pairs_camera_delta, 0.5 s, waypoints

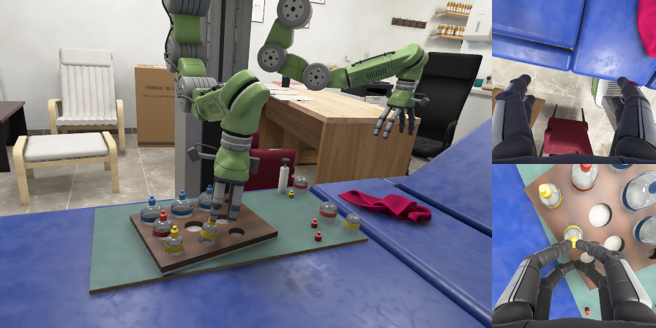R -49 107 683, -19 93 31, -8 -33 94, 3, tips 19 -9 146, 18 10 146, -18 6 145, -18 -4 146. L 525 -112 1146, -7 94 34, -84 13 -52, 126, tips 18 74 147, 18 -74 147, -18 -74 147, -18 74 147. Base. Camera 1134, 7 -94 -34

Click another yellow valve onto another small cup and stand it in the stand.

R: position x=-10 y=+6 z=-3 rotation rx=+2.9 ry=+2.6 rz=-6.5 grip=-3 thumb thumb_x=+0 thumb_y=+12 thumb_z=-5 index index_x=+0 index_y=-19 index_z=-9 middle middle_x=+0 middle_y=-17 middle_z=-9 ring ring_x=+0 ring_y=+18 ring_z=-10 | L: position x=+0 y=+0 z=+0 | base forward=+0 left=+0 turn_left=+0.0
